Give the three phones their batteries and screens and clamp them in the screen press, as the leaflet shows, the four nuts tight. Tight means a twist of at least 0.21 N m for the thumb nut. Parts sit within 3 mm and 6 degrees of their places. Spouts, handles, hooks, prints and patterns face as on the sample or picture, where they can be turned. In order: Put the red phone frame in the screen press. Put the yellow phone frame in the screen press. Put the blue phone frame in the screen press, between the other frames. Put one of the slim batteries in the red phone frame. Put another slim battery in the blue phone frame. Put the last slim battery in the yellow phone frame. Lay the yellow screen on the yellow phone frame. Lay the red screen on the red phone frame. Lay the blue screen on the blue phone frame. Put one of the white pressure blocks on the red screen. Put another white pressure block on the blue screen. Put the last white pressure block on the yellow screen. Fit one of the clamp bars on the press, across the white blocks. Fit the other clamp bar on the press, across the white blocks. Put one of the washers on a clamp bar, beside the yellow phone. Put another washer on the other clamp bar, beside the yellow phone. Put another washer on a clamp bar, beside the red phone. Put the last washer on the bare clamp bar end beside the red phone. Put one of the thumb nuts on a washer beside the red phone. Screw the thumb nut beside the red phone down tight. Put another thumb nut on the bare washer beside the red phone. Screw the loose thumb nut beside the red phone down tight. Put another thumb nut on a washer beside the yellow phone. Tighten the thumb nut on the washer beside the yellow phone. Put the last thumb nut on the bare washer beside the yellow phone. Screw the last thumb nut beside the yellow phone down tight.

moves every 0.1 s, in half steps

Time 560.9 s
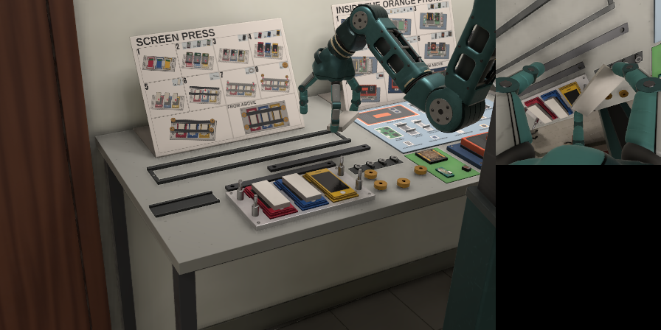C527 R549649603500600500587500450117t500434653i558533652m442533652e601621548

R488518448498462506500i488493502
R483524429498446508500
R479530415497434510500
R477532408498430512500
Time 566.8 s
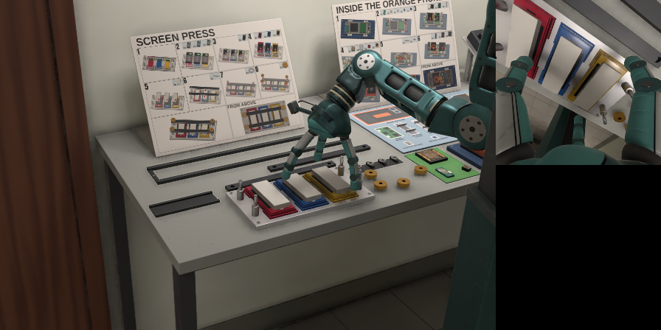C527 R540667568486599493589516543148t500417653i572542652m428542653e611624535

R511470518498510499500t500511500i490494500m510494500
R521468534497516497500t500509500i490494500m509495500
R527474547497520497500t500506500i490494500m509495500
R530482552497520497500t500505500i490494500m509495500
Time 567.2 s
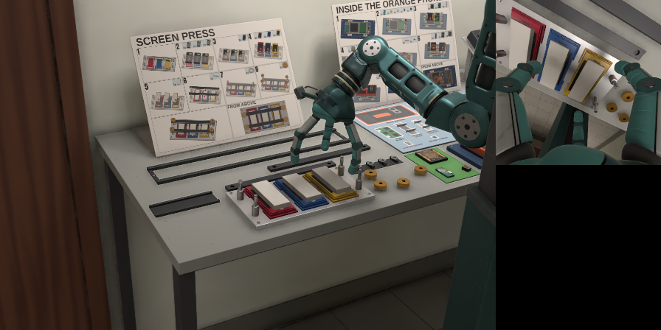C527 R543661574486599493593515534121t500431653i559534653m440535653e610623537

R531490552495522496500t500505500i490494500m509495500
R531492554495524496500t500506500i490494500m509495500
R531496554497524497500t500507500i490494500m509495500
R533498555497524497500t500508500i490494500m509495500
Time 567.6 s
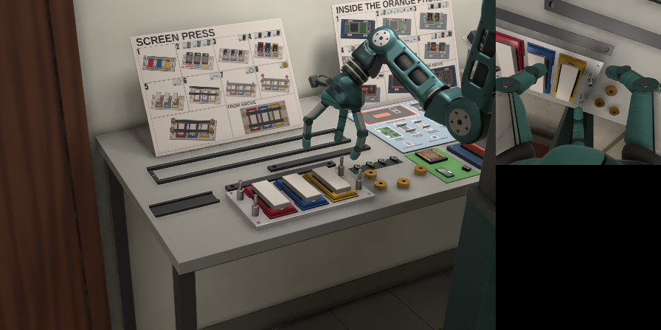C527 R550659586487599491597515517099t500438653i547527653m451528653e609623540

R533498555497522495500t500508500i491495500m510494500
R534500557497522495500t500508500i496498500m508495500
R534502557497524497500t500508500i497498500m504498500
R535504560497524497500t500508500m503498500
